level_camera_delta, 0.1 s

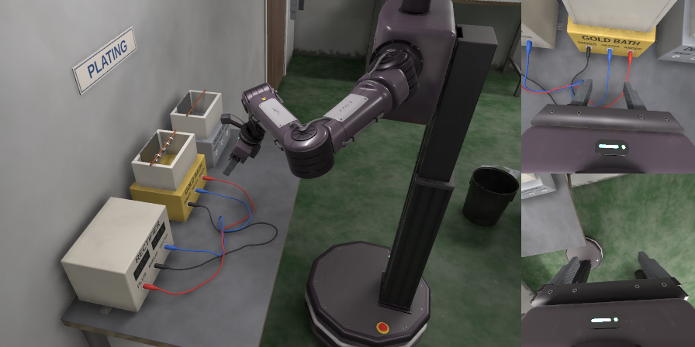R 134 479 1590, 0 100 0, 32 0 95, 110. L -101 754 995, -49 86 11, 22 0 98, 58. Base. Camera 925, -1 62 78, 100 1 0

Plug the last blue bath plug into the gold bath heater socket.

R500500500 L504496499500500500500 B500500500
